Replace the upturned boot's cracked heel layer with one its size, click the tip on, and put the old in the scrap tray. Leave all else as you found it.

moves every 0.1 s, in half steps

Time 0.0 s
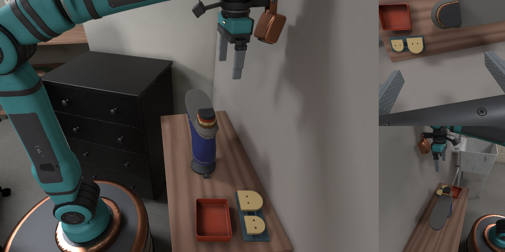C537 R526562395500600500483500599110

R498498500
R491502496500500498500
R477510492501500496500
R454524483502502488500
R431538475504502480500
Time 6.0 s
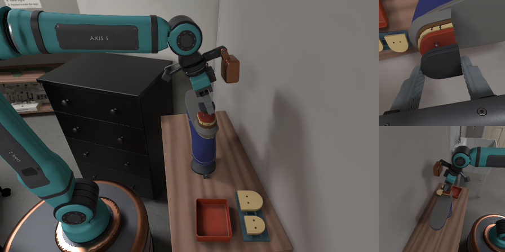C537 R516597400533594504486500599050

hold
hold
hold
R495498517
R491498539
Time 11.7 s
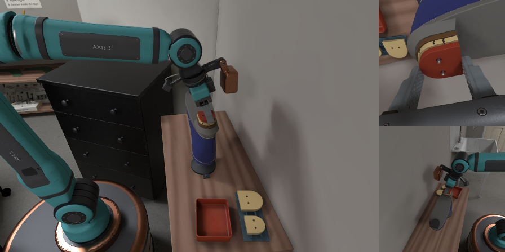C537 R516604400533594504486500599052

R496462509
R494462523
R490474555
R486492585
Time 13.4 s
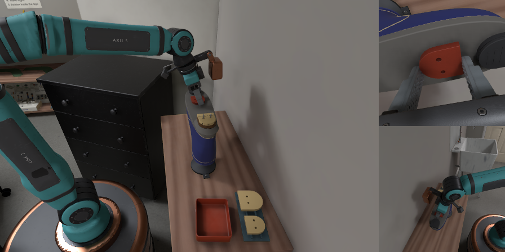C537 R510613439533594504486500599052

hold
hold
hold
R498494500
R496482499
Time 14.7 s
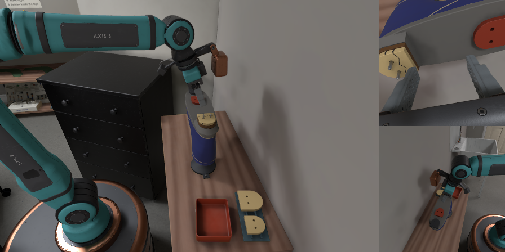C537 R511600415533594505486500599064

R515500395
R520524422
R523542451
R521546475
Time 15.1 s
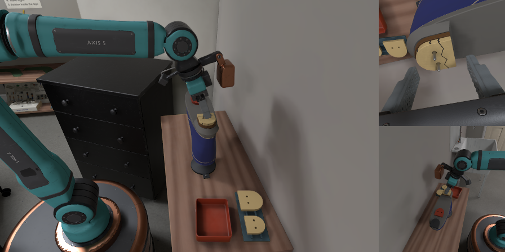C537 R514602401533594505486500599064

R516540491
R509524498500500498500
R502512500
hold
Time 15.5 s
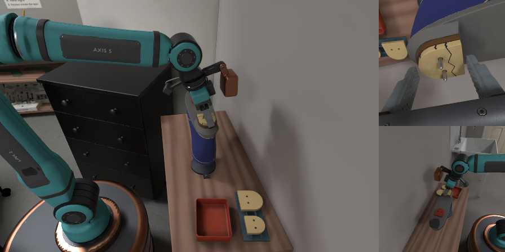C537 R516608400533594505486500599064

hold
hold
R498498500500500500460
R498498500500500500460
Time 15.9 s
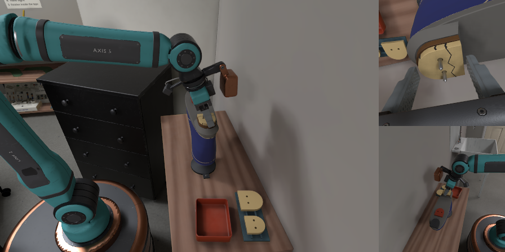C537 R516608400534594505486500599056

R498498500500500500460
R498498500500500500490
R498498500500500500490
R498498500500500500490
R498492500
R498480500
R498464500
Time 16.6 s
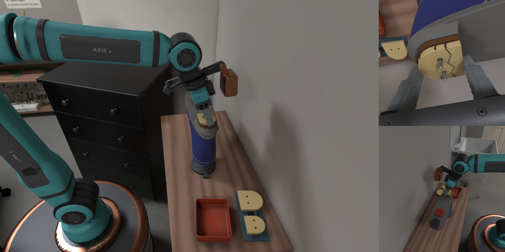C537 R516607400533594505486500599055

R498454500
R497450506
R495450517
R491464539
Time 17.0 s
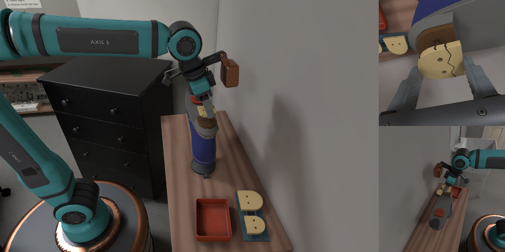C537 R516599401533594505486500599055

R488490567
R486522585
R485550593
R485564579
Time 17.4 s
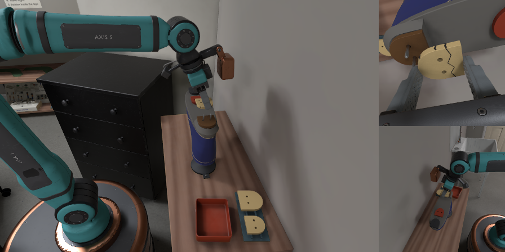C537 R514601413534594504486500599055

R490568555
R493560529
R496546511
R495530503
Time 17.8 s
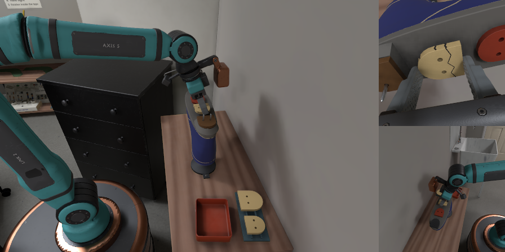C537 R513611420533594505486500599055

R498514500
hold
hold
R498500500500500500512
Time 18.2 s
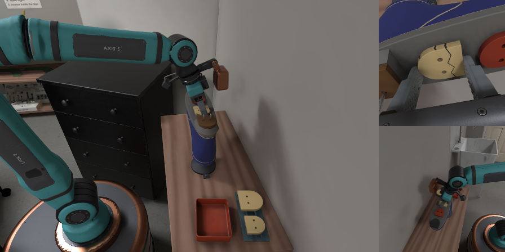C537 R513613420533594505486500599055

hold
hold
hold
R498496500
R496482499
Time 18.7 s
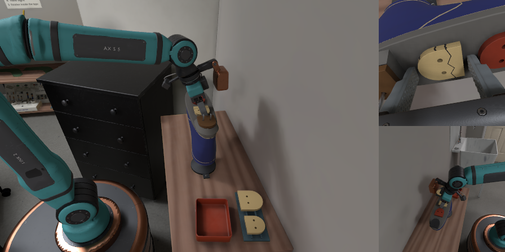C537 R513613420533594505486500599067

R494462497
R492436486
R495418475
R505418452500494500500
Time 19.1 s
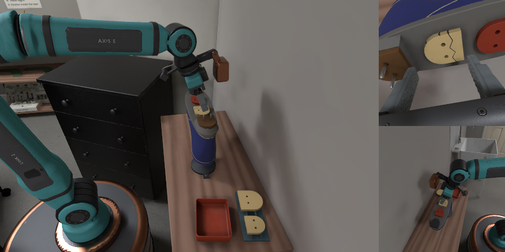C537 R512603418533594505486500599067

R519432430500486500500
R535460409500476500500
R546484393500468498500
R554508384500460498500
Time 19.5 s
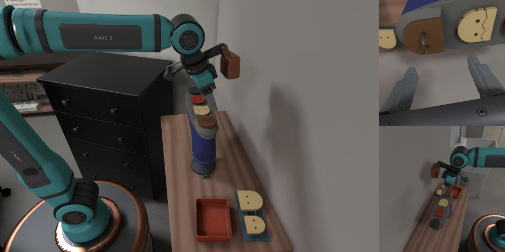C537 R518597403532594510472499596067

R556524382500454498500
R556536384500448498500
R555548388498446498500
R553558392498442498500
